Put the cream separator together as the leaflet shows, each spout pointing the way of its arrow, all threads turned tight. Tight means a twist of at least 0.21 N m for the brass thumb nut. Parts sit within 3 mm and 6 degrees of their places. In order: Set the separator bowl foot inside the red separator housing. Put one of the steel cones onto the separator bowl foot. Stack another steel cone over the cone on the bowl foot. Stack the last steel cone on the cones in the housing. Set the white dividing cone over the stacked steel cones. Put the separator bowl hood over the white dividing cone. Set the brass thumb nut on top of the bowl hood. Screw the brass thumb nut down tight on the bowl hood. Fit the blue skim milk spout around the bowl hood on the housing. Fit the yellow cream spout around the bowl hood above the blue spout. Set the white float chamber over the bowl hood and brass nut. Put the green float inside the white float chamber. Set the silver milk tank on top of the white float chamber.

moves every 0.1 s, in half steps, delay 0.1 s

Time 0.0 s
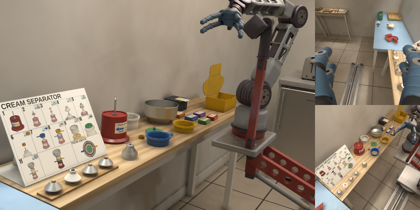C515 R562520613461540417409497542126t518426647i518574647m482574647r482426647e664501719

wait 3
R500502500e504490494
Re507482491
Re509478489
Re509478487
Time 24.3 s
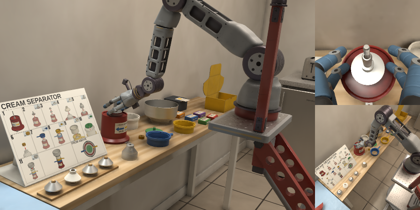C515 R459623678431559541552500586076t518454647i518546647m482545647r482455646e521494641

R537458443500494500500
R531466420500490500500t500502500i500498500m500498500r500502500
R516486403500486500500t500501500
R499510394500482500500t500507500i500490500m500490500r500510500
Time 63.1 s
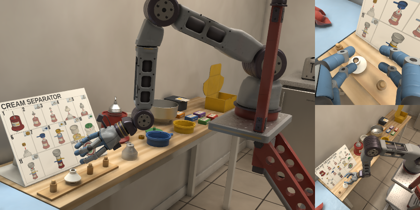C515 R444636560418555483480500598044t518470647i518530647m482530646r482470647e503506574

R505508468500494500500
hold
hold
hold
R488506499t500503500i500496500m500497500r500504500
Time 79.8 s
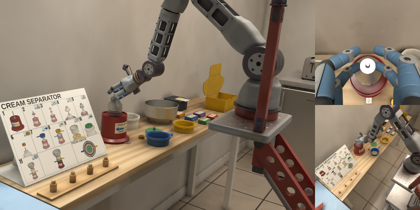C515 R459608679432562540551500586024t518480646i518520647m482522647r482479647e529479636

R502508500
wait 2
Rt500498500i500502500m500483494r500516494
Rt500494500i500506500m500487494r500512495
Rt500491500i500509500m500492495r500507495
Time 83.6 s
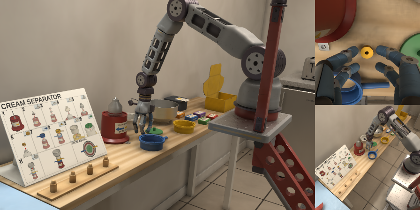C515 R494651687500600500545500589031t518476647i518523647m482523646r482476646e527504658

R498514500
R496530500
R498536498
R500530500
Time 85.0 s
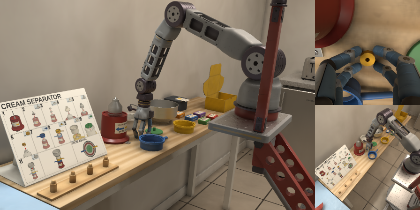C515 R493658687500600500545500589018t518483647i518517647m482519646r482481646e525510659

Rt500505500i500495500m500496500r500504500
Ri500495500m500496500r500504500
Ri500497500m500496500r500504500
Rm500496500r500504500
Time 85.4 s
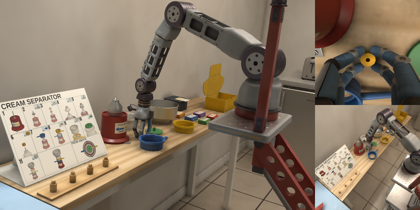C515 R493658687500600500545500589007t518489647i518512647m482514646r482485646e525510659

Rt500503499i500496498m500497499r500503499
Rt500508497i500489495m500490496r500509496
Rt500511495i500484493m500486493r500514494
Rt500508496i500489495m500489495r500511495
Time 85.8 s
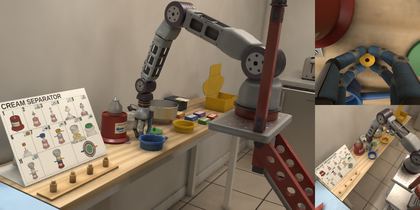C515 R493658687500600500545500589000t519491646i518508645m482511646r482489646e525510659

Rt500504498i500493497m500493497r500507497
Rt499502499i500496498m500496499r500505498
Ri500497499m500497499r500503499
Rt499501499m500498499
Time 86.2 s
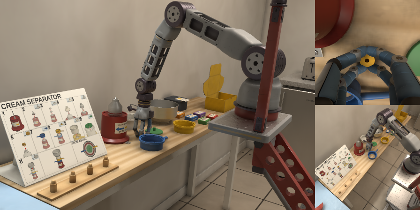C515 R493658687500600500545500589000t519494645i518505644m482507644r482492645e525510659

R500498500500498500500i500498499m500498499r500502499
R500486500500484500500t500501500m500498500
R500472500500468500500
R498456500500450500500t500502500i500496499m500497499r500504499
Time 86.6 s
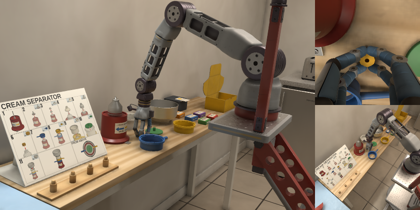C515 R494657687500600500541500591000t519493645i518506645m482508645r482491645e526509659

R496448498500436500500i500497499
R495442494500428500500t499501499i500498499m500498499r500503499
R493444491500426498500t499500500i500499500m500499500r500501500
R491446491500426498500t499499500i500501500m500501500
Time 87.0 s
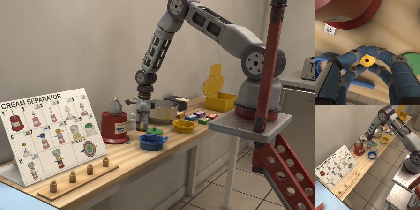C515 R493646686500600500499500600000t519494645i518506645m482508645r482491645e528500656

R489446489500426500500r500499500
R489446487500426500500t500499500m500501500
R487448483500428500500i500501500
R485450483500428500500t500501500i500499500m500499500r500501500
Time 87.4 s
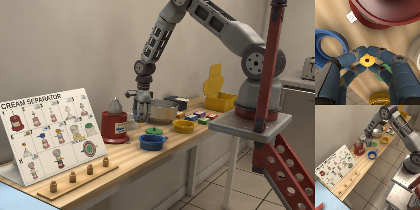C515 R491635684500600500447500585000t519492646i518507645m482509645r482490645e530492652

R484452481500426500500t500502499i500497499m500497499r500503499
R482452478500426500500t500503499i500496499m500496499r500505499
R480454476500426498500m500497499r500504499
R480454478500428500500t499502499i500497499m500498499r500503499
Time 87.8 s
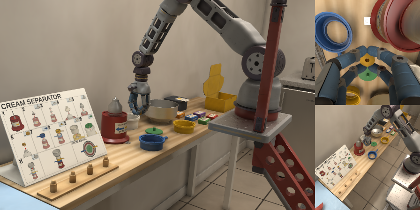C515 R487625680500600500411500546000t519493646i518507645m482508645r482491645e531484646

R480454476500428500500t499501499i500498499m500499499r500501499
R482452474500426500500t499500500i500499500m500501500
R480454474500426498500i500501500r500499500
R480458476500426500500t500501500i500498500m500499500r500502500
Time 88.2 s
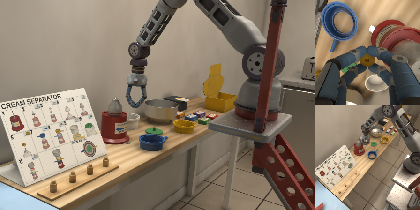C515 R483614675500600500400500494000t519492646i518507645m482509645r482491645e533478640

R480460478500428500500t500502499i500498499m500498499r500502499
R477464482500428500500
R475468484500426500500r500501499
R475472488500426500500t500501500i500499500m500499500r500501500
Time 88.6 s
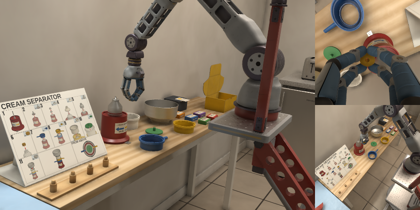C515 R479606670500600500417500444000t519492646i518507646m482509645r482491645e534474635

R473476490500426498500i500498499
R470482495500428500500m500498500r500502500
R468486497500428500500
R468490501500426500500i500499500m500499500r500501500
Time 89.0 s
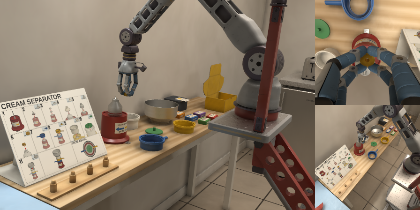C515 R473601668500600500458500409000t519492646i518507645m482509645r482491646e533473633

R464494503500426500500t499500500i500501500m500501500r500500499
R463500507500426500500r500499500
R459504511500426500500t500499500i500501500m500501500
R459510515500428500500t500499500m500501500
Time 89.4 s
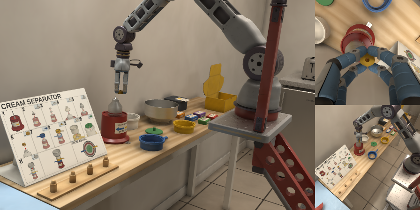C515 R465599669500600500511500401000t519492646i518508646m482509646r482490645e530477633

R458514519500432502500
R464514517502442502500t500501500i500499500m500499500r500501500
R473512516502456500500t500502499i500497499m500498499r500503499
R485506509500476500500i500496499m500497499
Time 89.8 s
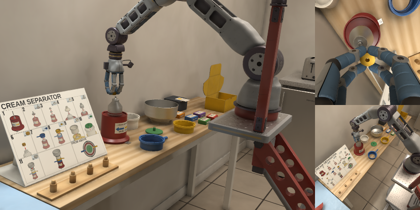C515 R457602672500600500557500418001t519491646i518508646m482509646r482490646e525484635

Ri500497499m500498499
Ri500498499r500502499
Rm500499500
hold
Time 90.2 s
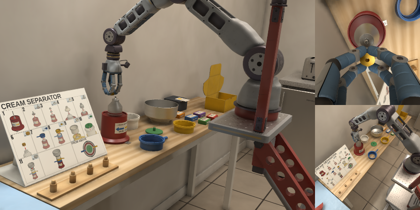C515 R455603673500600500565500424000t519492646i518507646m482509645r482490646e523486636

R509502509
R519506518m500498499
R522506524
R520504522
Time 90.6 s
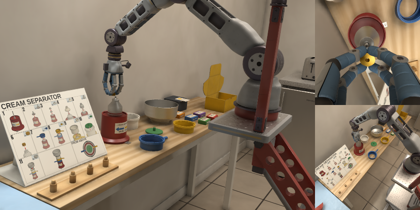C515 R457604675500600500565500424000t519492646i518507646m482509646r482491646e524486637

R515502513
R506502504500498500500i500497499
R500508500m500498499
R500514500
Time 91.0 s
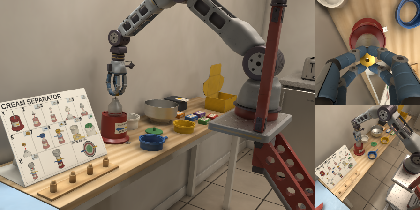C515 R460604678500600500565500424000t519492646i518507645m482509645r482490646e525485639

R500518500
R500518500
hold
hold
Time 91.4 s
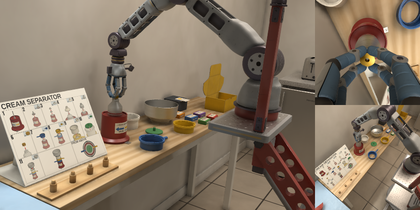C515 R460608678500600500566500425000t519492646i518507645m482509645r482491645e524487639

Rt500502499i500497499m500497499r500503499
hold
R500502500500508500500
R500502500500546500500i500496499
R500502500500586500500m500496499r500503499
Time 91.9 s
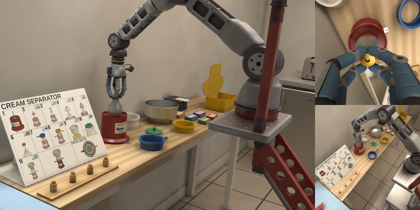C515 R460608678500600500564500423000t519492645i518507645m482509645r482491645e524487639

R500502500500608500500
R498502500500612500500
R498502500500612500500i500497499m500497499r500502499
R500502500498612500500i500498499
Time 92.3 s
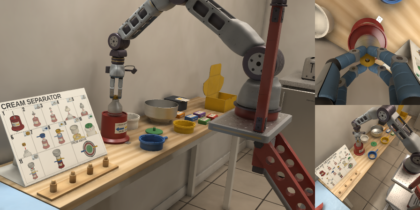C515 R460608678500600500499500400000t519492645i518506645m482509645r482492645e524487639

R500502500498614500500m500498499
R500502500500614500500t499502500r500501500
R500502500500612500500
R500502500500612500500r500502499
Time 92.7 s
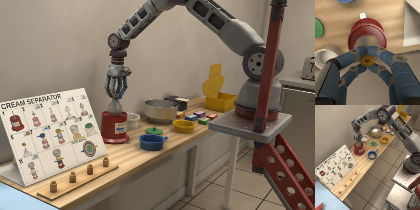C515 R460608678500600500426500433000t519492645i518506645m482509645r482491645e524487639

R500502500498612500500
R500502500500612500500t500501500i500499500m500499500r500501500
R500502500500614500500t500500499i500501500m500501500r500499501
R500502500500614500500t500499500
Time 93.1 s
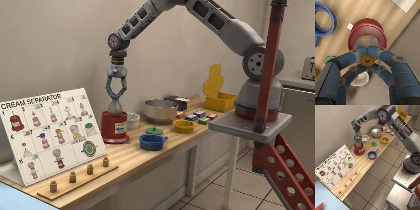C515 R460608678500600500400500508000t518492646i518507645m482509645r482492645e524487639

R500502500498612500500m500501500r500498500
R500502500500612500500t500501500i500499500m500499500r500500499
R500502500500612500500t500503499i500497499m500496499r500502499
R500500500500612500500i500496499m500495499r500504499
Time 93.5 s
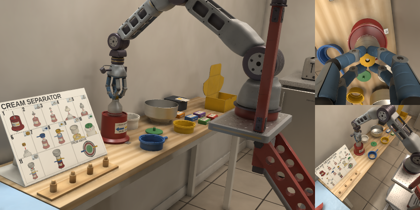C515 R460608678500600500439500579000t519491646i518507645m482510645r482491645e524488639

R500502500500612500500t500503499
R500502500500612500500i500497499m500497499r500503499
R500502500500614500500t500502499i500498499m500498499r500501500
R500502500500614500500t500501500i500499500m500499500r500500501
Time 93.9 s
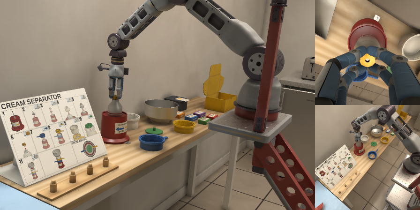C515 R460608678500600500515500599000t519492646i518506645m482509646r482492645e524488639

R500502500500612500500i500501500m500500499r500499500
R500502500500612500500t499500500m500501500r500499500
R500502500500612500500r500498500
R500502500500612500500t500499500i500501501
